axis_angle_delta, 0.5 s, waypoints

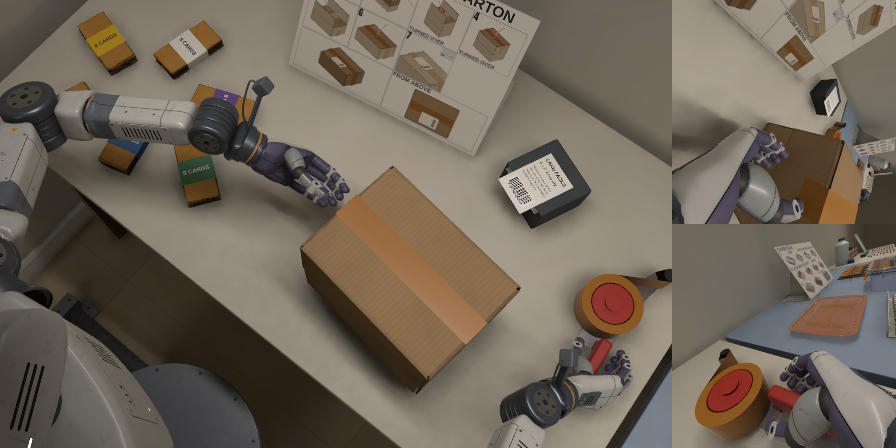R 762 -438 37, 69 36 -63, 46 -89 0, 53, tips 14 14 125, 21 84 125, 4 81 125, -12 78 122, -28 81 109. L 567 50 169, 9 -100 1, -60 -4 80, 55, tips 15 -12 124, 21 -82 125, 4 -82 125, -12 -83 122, -27 -84 109. Base. Camera 273 -303 1317, 22 25 -94, 76 -65 0

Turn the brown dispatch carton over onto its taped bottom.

right position: -1.6 -0.3 3.6; rotation: 0.68 0.34 0.65 0.7; gripper: 5.1; thumb: 0.0 -0.1 0.0; index: 0.0 -0.4 0.0; middle: 0.0 -0.1 -0.1; ring: 0.0 0.3 0.0; little: 0.0 0.2 0.0
left position: 0.0 0.0 0.0; gripper: 5.5; thumb: 0.0 0.0 0.0; index: 0.0 0.0 0.0; ring: 0.0 0.0 0.0
base: 0.0 0.0 0.0
